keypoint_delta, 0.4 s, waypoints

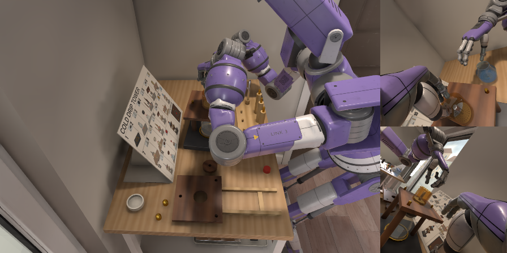R 82 631 1008, -40 80 -44, -54 -60 -59, 76, tips 15 1 125, 24 92 126, 6 92 126, -10 40 66. L 43 563 824, -6 100 3, 56 6 -83, 14, tips 15 -32 125, 24 -61 125, 7 -62 125, -10 -40 66. Base. Camera 827, -4 68 73, 100 5 0

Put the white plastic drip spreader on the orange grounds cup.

R500500500t500500500i500500500m500500500r500500500 L453494447535502467469499528t500524499i499475500m500476500r500500500 B500500500
